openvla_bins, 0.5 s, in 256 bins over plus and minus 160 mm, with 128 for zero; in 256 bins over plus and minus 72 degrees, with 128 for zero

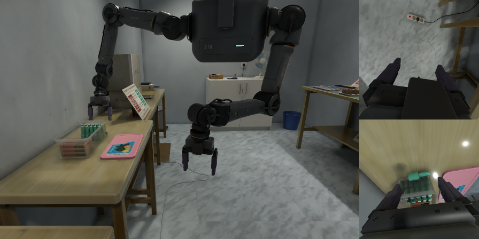R -442 -5 1129, 3 100 -9, 100 -3 4, 94. L 73 182 751, 1 96 29, -95 -8 30, 94. Base. Camera 408, -1 -96 -29

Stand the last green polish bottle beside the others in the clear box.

129 143 131 125 128 128 255 128 128 128 128 128 128 255 128 128 128
